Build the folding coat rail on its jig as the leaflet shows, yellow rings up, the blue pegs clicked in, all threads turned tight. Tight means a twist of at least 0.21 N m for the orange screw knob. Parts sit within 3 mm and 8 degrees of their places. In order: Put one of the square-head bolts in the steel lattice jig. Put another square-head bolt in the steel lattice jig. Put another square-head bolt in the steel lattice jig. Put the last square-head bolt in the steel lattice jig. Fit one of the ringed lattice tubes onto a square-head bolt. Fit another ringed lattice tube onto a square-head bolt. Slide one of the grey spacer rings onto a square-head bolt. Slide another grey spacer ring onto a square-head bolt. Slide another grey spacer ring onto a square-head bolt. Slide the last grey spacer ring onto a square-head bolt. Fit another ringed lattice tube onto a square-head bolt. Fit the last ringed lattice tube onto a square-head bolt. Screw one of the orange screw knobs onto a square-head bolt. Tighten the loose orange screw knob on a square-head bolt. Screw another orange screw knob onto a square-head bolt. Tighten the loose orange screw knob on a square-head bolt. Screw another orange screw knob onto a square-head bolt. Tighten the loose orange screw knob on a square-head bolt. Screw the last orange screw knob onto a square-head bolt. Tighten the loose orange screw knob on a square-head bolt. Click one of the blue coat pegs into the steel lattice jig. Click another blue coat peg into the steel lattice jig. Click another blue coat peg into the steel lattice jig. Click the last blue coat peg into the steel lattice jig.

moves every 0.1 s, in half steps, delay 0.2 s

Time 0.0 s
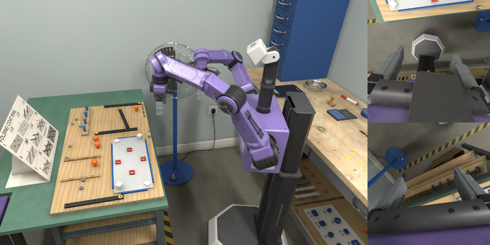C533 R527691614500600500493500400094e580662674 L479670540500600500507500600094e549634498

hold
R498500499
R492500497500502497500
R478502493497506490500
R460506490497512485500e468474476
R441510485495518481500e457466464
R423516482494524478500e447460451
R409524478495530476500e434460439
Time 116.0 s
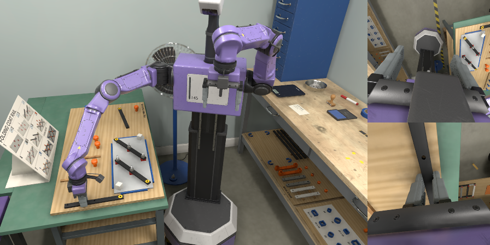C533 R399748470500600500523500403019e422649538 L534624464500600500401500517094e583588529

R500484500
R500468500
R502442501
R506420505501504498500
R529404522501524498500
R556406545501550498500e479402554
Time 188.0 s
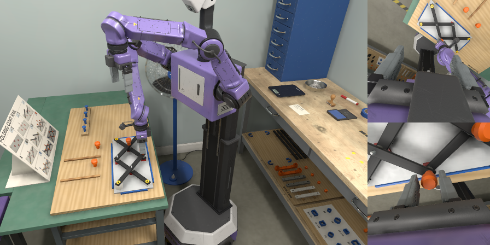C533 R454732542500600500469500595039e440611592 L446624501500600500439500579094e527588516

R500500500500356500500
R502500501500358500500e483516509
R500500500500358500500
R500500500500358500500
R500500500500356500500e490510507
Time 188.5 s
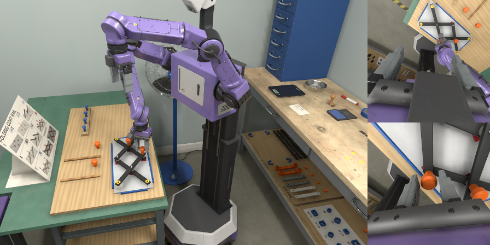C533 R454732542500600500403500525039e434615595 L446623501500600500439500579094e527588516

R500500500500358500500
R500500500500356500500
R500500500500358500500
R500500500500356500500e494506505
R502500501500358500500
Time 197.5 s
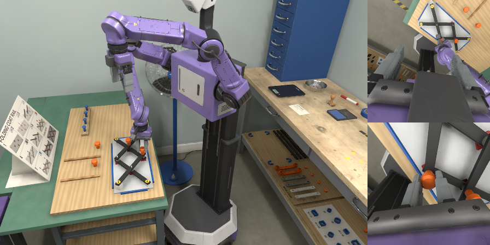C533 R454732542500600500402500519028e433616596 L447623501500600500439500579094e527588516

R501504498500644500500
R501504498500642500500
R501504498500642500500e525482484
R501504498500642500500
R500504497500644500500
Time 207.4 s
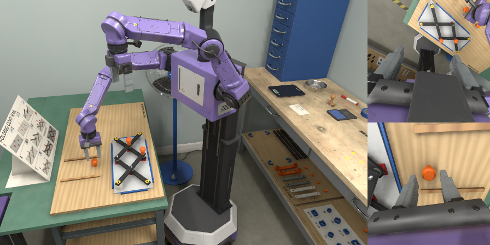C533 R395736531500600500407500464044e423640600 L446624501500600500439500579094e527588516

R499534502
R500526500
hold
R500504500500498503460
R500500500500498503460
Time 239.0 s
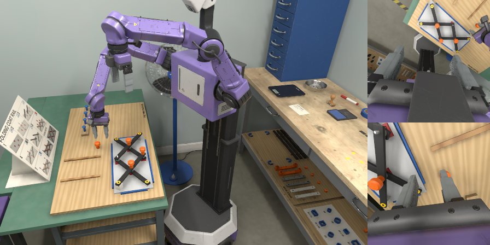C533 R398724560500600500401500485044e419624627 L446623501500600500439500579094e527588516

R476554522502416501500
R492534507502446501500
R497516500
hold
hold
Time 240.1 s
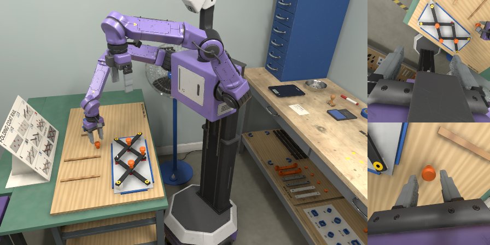C533 R390737567500600500432500427044e416632630 L446624501500600500439500579094e527588517

R502524501
hold
R500504500499500502460
R501500498499500502460
R500500500500500500465
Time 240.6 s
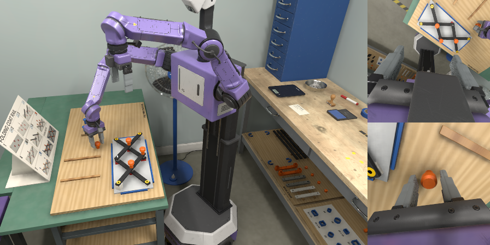C533 R390744568500600500432500427044e415636628 L446624501500600500439500579094e527588517

hold
R500498500
R500484500
R501468498500496500500
R504444495500476500500
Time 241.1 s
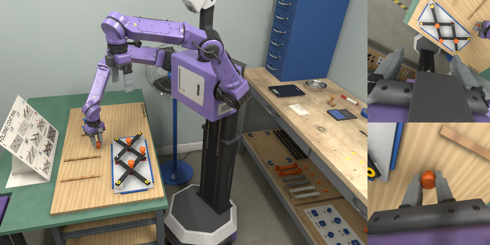C533 R390744568500600500432500427028e415636628 L446624501500600500439500579094e527588516

R514428488500450500500
R531416466500426500500
R554418443500410500500
R576438417501396498500
R590462403501388498500
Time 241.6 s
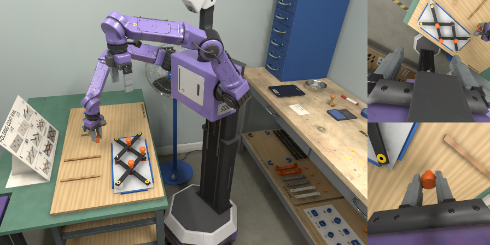C533 R392731565500600499452499412028e417630631 L446624501500600500439500579094e527588516

R596484395500384500500
R594494398500386500500e517498415
R584502411500390500500e519502419
R569508427500396500500
R547516448498410499500
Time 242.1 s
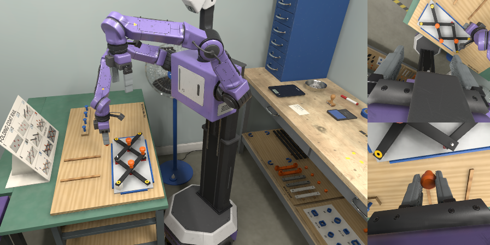C533 R411723545500600500535500406028e420625617 L446624501500600500439500579094e527588517

R529522469498426499500
R513516487498454499500
R504510498500478500500
R500502500
hold
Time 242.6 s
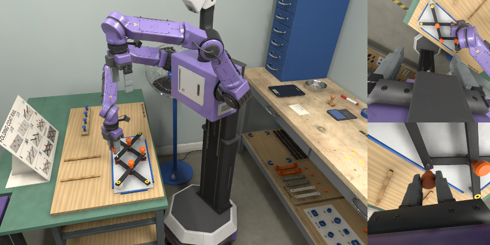C533 R422726534500600500585500447028e422628606 L446624501500600500439500579094e527588517

hold
R504508508
R509516515
R509518515
R504516508
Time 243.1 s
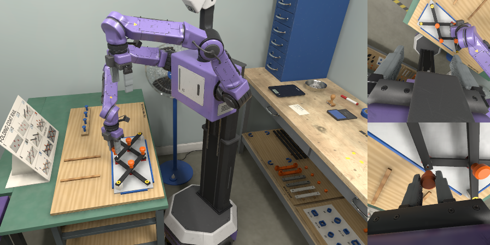C533 R422726533500600500586500449028e422629606 L447623501500600500439500579094e527588517

R502514504
R500514500
R501512498
R500510500500508500500
R500506500499548502500
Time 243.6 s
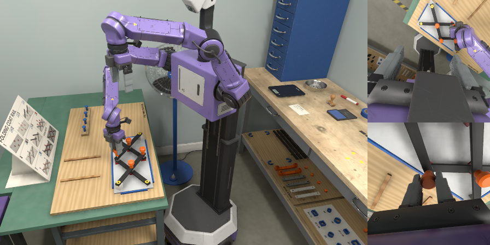C533 R423730536500600500586500449028e422630606 L446624501500600500439500579094e527588516

R500502500499596502500
R500502500500630500500e502496497
R500502500498642499500
R500502500498644499500
R500502500498644499500
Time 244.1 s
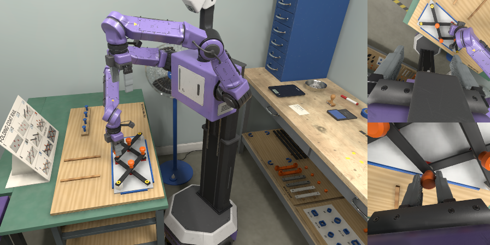C533 R423731536499600500553500415028e422631606 L447623501500600500439500579094e527588517

R500502500498642499500
R500502500498642499500e504494495
R501502498500642500500
R501502498500644500500
R501502498500644500500
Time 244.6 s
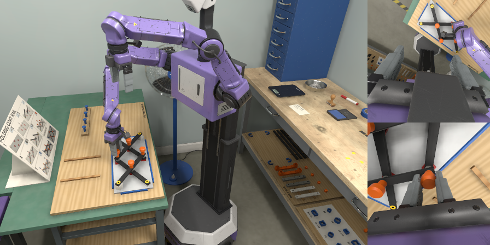C533 R423732536500600500448500415028e422630606 L446623501500600500439500579094e527588516

R501502498498644499500
R500502500498642499500e504494495
R500502500498642499500
R501502498500642500500
R501502498500644500500
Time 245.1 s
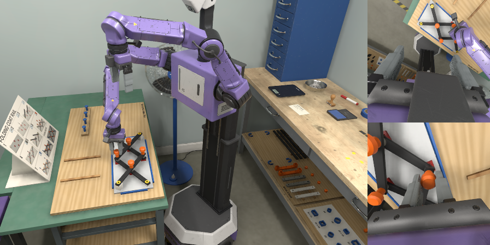C533 R423732536500600500400500509028e423628604 L446623501500600500439500579094e527588516

R501502498500644500500
R500502500498644499500e506492492
R500502500500642500500
R500502500500642500500
R500502500500644500500
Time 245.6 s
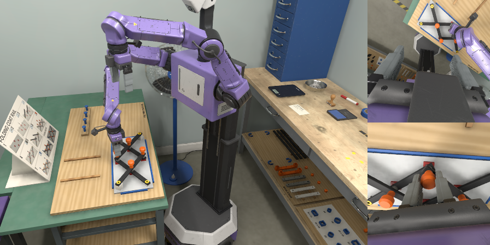C533 R423732536500600500465500594028e424627603 L446623501500600500439500579094e527588517

R500502500500644500500
R500502500500644500500e513486487
R500502500500642500500
R500502500500642500500
R500502500500634500500
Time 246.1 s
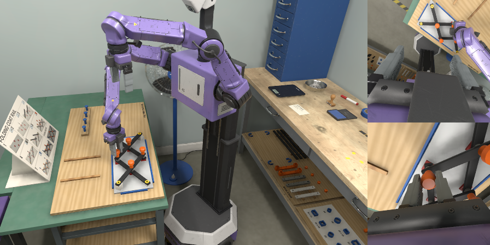C533 R423732536500600500568500573028e426624601 L446623501500600500439500579094e527588516

R500502500500594500500
R500502500500548500500
hold
hold
hold
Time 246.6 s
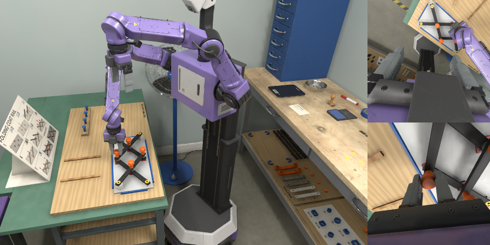C533 R423732536499600500600501497028e428622599 L446623501500600500439500579094e527588516

R500500500500450500511
R501500498500400500500
R500500500500364500500e489512511
R500500500500356500500
R500500500500356500500
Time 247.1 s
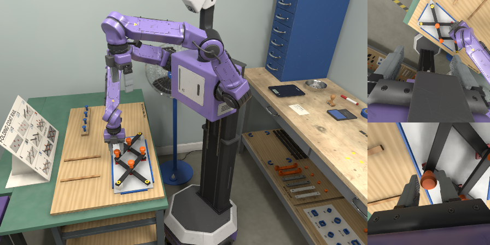C533 R423732536500600500598500521039e427623600 L446624501500600500439500579094e527588517

R501498498500356500500
R501498498500358500500
R500500500502358501500e494508505
R500500500500358500500
R500500500500356500500
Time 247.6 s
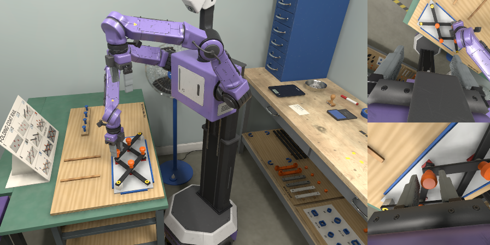C533 R423732535500600500524500597039e425626602 L446623501500600500439500579094e527588516

R500500500500356500500
R500500500499356502500
R500500500500358500500e498504503
R500500500500358500500
R500500500500358500500
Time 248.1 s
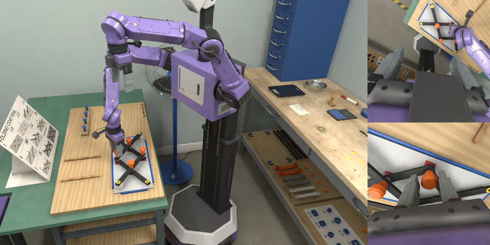C533 R423732536500600500431500573039e423628604 L446624501500600500439500579094e527588516

R500500500500356500500
R500500500500356500500
R499500502500356500500
R500500500500358500500e500498503
R500500500500358500500
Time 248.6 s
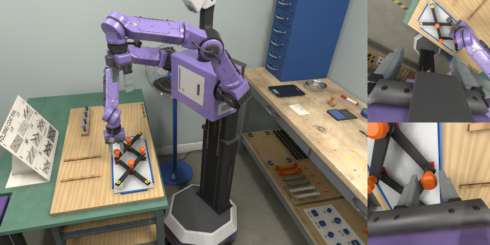C533 R423732535500600500408500460039e422629605 L446623501500600500439500579094e527588516

R500500500500358500500
R502498501500358500500
R502500501500356500500
R500500500500356500500
R500500500500356500500
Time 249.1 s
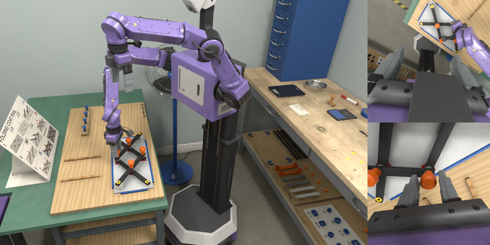C533 R423732536500600500495500400039e422630606 L447624501500600500439500579094e527588517

R500500500500366500500
R500500500500406500500
R500500500500462500461
R500500500500538500500e504492495
R500500500500596500500
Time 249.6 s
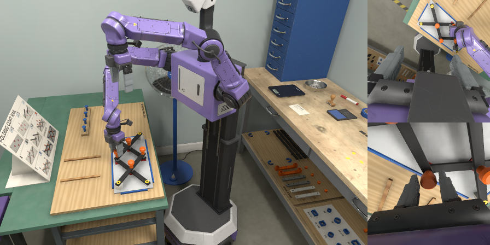C533 R423732536500600500583500445039e421631606 L446624501500600500439500579094e527588516

R500502500502632501500
R500502500500642500500
R500502500500642500500
R502502501500642500500
R502502501500642500500e505494494
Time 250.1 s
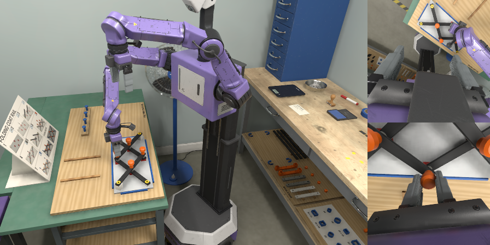C533 R423732535500600500533500406028e422630606 L446624501500600500439500579094e527588516

R502502501501644498500
R502502501500644497500
R503502500500644497500
R503502500498644499500
R503502500498642499500e504494495
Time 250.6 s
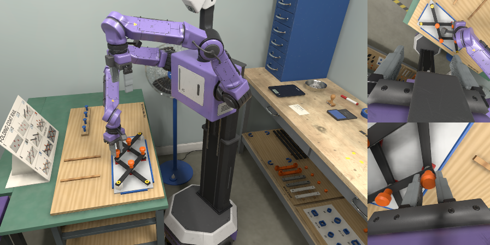C533 R423732536499600500430499428028e422629605 L446623501500600500439500579094e527588516

R503502500500642497500
R501502498500642497500
R501502498500644497500
R501502498498644499500e506492492
R501502498498644499500
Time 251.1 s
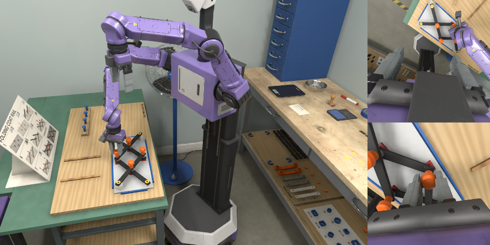C533 R423732536499600500405499531028e423628604 L446623501500600500439500579094e527588516

R501502498498642499500
R501502498498642499500
R501502498498644499500
R501502498498644499500e507492490
R501502498498644499500
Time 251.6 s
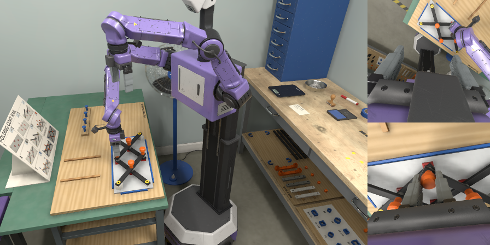C533 R423732536499600500486500599028e424626603 L447623501500600500439500579094e527588517

R501502498498642499500
R501502498498642499500
R500502497498642499500e513486487
R500502497498636499500
R500502497500594500500
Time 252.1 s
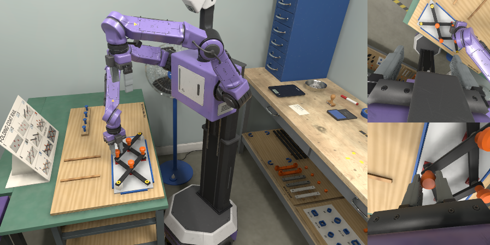C533 R423732536500600500583500556028e426624601 L447623501500600500439500579094e527588516

R501502498500546500500
R500502500500512500500
hold
hold
R500502500500450500511
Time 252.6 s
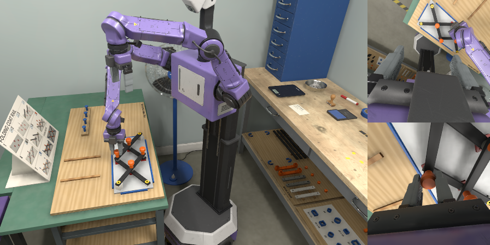C533 R423732536500600500600500496028e428622599 L446623501500600500439500579094e527588516

R500500500500400500500
R500500500500364500500
R498498499500356500500
R500498500500356500500
R501498498499356502500e494506508
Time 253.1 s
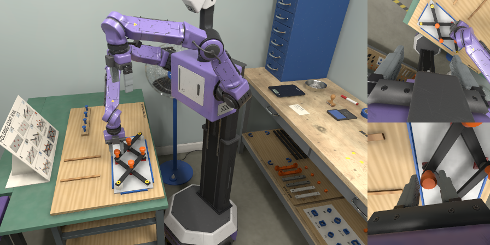C533 R423732536500600500591500542039e427624601 L446624501500600500439500579094e527588516

R500500500500358500500
R500500500500358500500
R500500500500358500500
R500500500500356500500
R500500500500356500500
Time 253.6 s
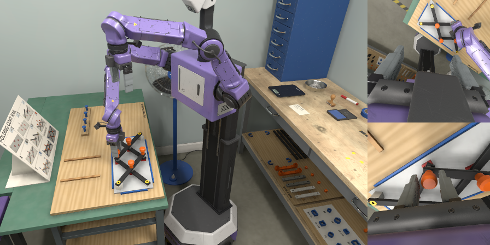C533 R423732536500600500503500600039e425626603 L447623501500600500439500579094e527588516

R500500500500356500500e498504503
R500500500500358500500
R500500500499358502500
R500500500500358500500
R500500500500356500500
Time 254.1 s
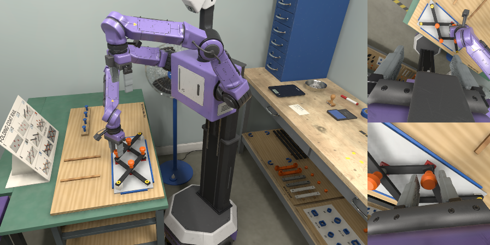C533 R423732536500600500411500546039e423628604 L446624501500600500439500579094e527588516

R500500500500356500500
R500500500500356500500
R500500500500358500500e500500500
R500500500500358500500
R500500500500358500500
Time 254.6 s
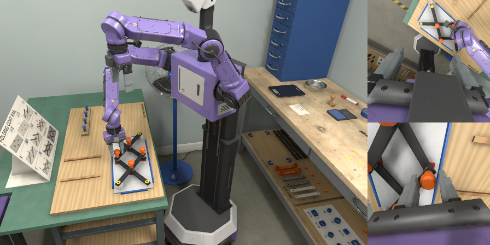C533 R423732536500600500420500441039e422630605 L446624501500600500439500579094e527588516

R503500500500356500500
R500500500500356500500
R500500500500356500500
R500500500500358500500
R500500500502366501500
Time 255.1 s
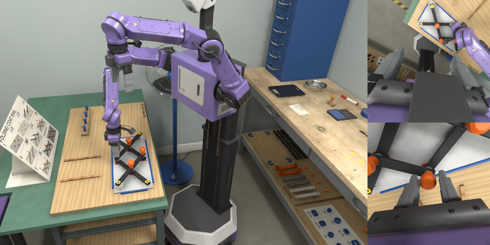C533 R423732536500600500518500402039e422631606 L446624501500600500439500579094e527588516

R500500500502408501500
R500500500500462500461
R500500500500536500500e502494497
R500500500500596500500
R500500500500632500500
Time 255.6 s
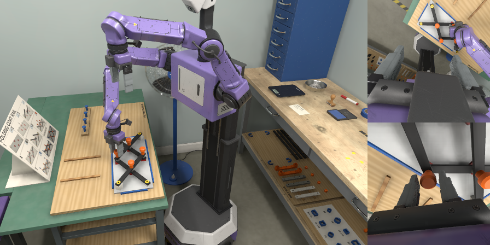C533 R423732535500600500585500448030e421632606 L446624501500600500439500579094e527588516

R502502501500642500500
R502502501500642500500
R502502501500642500500e504494495
R502502501500644500500
R503502500501644498500
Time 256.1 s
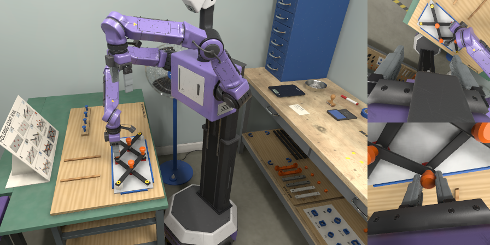C533 R423732536500600500512500401028e422631606 L446624501500600500439500579094e527588516

R503502500501644498500
R503502500500642497500e504496495
R503502500498642499500
R503502500498642499500
R501502498500644500500
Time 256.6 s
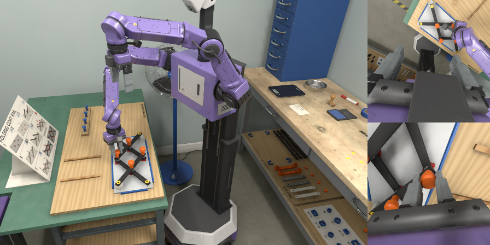C533 R423732536499600500416499446028e422630605 L446623501500600500439500579094e527588516

R501502498500644497500
R501502498500644497500e504494495
R501502498498644499500
R501502498498642499500
R501502498498642499500
